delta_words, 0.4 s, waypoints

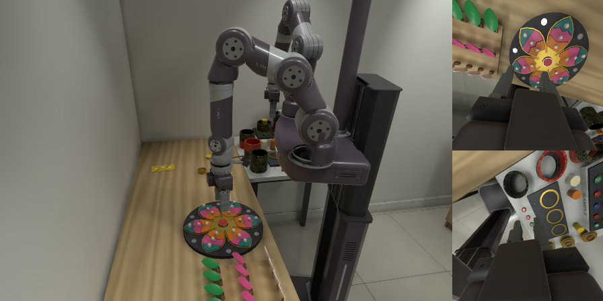R 231 472 1346, 0 100 -1, 10 1 99, 26. L -14 582 774, 0 100 -1, -28 1 96, 55. Base. Camera 1574, 0 45 89, 100 0 0

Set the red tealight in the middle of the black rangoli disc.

done
